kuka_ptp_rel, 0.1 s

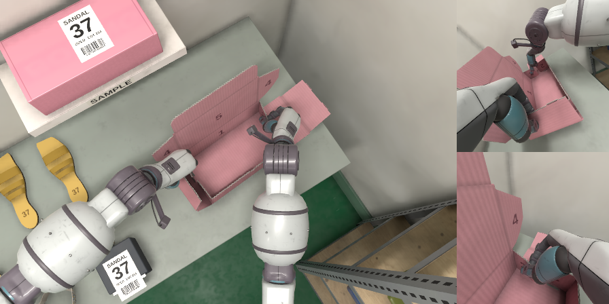R joints 22 19 28 85 0 -65 55, 664 -672 57, 42 16 -89, 27 -96 -4, 0, tips 41 52 153, 31 66 149, 8 44 93. L joints 78 -3 -92 70 68 -47 1, 635 -364 140, 7 4 -100, -28 96 2, 0, tips 21 -44 151, 26 -60 152, 8 -54 83. Torso joints 569. Base. Camera 392 -375 1245, 21 -12 -97, -49 -87 0

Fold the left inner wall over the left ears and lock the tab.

L: PTP_REL {A1 0.32, A2 -2.98, A3 0.11, A4 -3.97, A5 0.99, A6 -1.62, A7 -1.35}
L: SET_middle({middle_x 0.5, middle_y 0.0, middle_z -1.3})
